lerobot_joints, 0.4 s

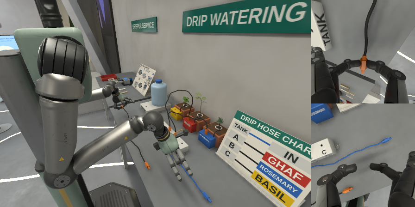R joints -22 8 -2 134 44 -86 68, 400 -332 937, 43 -13 -89, -29 -96 0, 28, tips 0 -23 129, 23 103 129, 0 22 130, -23 102 129. L joints -29 6 2 130 50 -81 -42, 328 369 877, 28 21 -94, -95 -8 -30, 10, tips 0 16 129, 23 -97 134, 0 -12 130, -23 -94 136. Torso joints 861. Base. Camera 115 -714 1452, 38 80 -46, 90 -44 -3
{"right_j1.pos": -21.6, "right_j2.pos": 8.5, "right_j3.pos": -1.7, "right_j4.pos": 133.5, "right_j5.pos": 44.5, "right_j6.pos": -85.8, "right_j7.pos": 68.3, "right_grip.pos": 22, "right_thumb_x.pos": 0.0, "right_thumb_y.pos": -23.3, "right_thumb_z.pos": 128.7, "right_index_x.pos": 23.0, "right_index_y.pos": 102.7, "right_index_z.pos": 128.9, "right_middle_x.pos": 0.0, "right_middle_y.pos": 22.1, "right_middle_z.pos": 130.2, "right_ring_x.pos": -23.0, "right_ring_y.pos": 102.4, "right_ring_z.pos": 128.9, "left_j1.pos": -29.1, "left_j2.pos": 6.0, "left_j3.pos": 1.6, "left_j4.pos": 129.6, "left_j5.pos": 50.3, "left_j6.pos": -81.2, "left_j7.pos": -41.9, "left_grip.pos": 8, "left_thumb_x.pos": 0.0, "left_thumb_y.pos": 15.9, "left_thumb_z.pos": 128.6, "left_index_x.pos": 23.0, "left_index_y.pos": -96.8, "left_index_z.pos": 134.3, "left_middle_x.pos": 0.0, "left_middle_y.pos": -11.8, "left_middle_z.pos": 130.4, "left_ring_x.pos": -23.0, "left_ring_y.pos": -93.8, "left_ring_z.pos": 136.1, "t1.pos": 861.2, "forward.pos": 0.0, "left.pos": 0.0, "turn_left.pos": 0.0}

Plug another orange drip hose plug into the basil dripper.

{"right_j1.pos": -21.6, "right_j2.pos": 8.3, "right_j3.pos": -1.7, "right_j4.pos": 133.4, "right_j5.pos": 44.5, "right_j6.pos": -85.6, "right_j7.pos": 68.2, "right_grip.pos": 22, "right_thumb_x.pos": 0.0, "right_thumb_y.pos": -23.3, "right_thumb_z.pos": 128.8, "right_index_x.pos": 23.0, "right_index_y.pos": 102.7, "right_index_z.pos": 128.9, "right_middle_x.pos": 0.0, "right_middle_y.pos": 22.1, "right_middle_z.pos": 130.3, "right_ring_x.pos": -23.0, "right_ring_y.pos": 102.1, "right_ring_z.pos": 129.4, "left_j1.pos": -34.7, "left_j2.pos": -3.2, "left_j3.pos": -7.4, "left_j4.pos": 132.9, "left_j5.pos": 47.3, "left_j6.pos": -51.5, "left_j7.pos": -22.3, "left_grip.pos": 0, "left_thumb_x.pos": 0.0, "left_thumb_y.pos": 8.8, "left_thumb_z.pos": 124.6, "left_index_x.pos": 23.0, "left_index_y.pos": -92.3, "left_index_z.pos": 137.5, "left_middle_x.pos": 0.0, "left_middle_y.pos": 0.2, "left_middle_z.pos": 124.3, "left_ring_x.pos": -23.0, "left_ring_y.pos": -89.9, "left_ring_z.pos": 138.9, "t1.pos": 862.1, "forward.pos": 0.0, "left.pos": 0.1, "turn_left.pos": 0.0}
